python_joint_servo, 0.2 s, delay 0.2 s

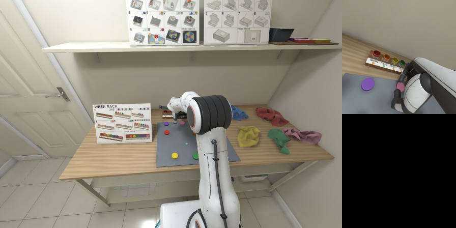R joints -7 29 97 -53 33 61, 752 30 73, 2 0 -100, 89 -45 2, 13, tips 25 42 155, 25 91 157, 9 61 105, -14 57 93, -30 56 85. Torso joints 458. Base. Camera 28 149 736, 77 -7 -63, -9 -100 0
arm.servo_j([-0.124, 0.502, 1.693, -0.933, 0.571, 1.068])
arm.gripper.move(0.013)
arm.move_thumb(0.025, 0.042, 0.155)
arm.move_index(0.025, 0.091, 0.157)
arm.move_middle(0.009, 0.061, 0.105)
arm.move_ring(-0.014, 0.057, 0.093)
arm.move_little(-0.030, 0.056, 0.085)
torso.move(0.458)
base.move(0.000, 0.000, 0.000)

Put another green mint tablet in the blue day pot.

arm.servo_j([-0.145, 0.307, 2.007, -1.129, 0.632, 1.396])
arm.move_middle(0.009, 0.062, 0.105)
arm.move_ring(-0.014, 0.057, 0.094)
arm.move_little(-0.030, 0.056, 0.084)
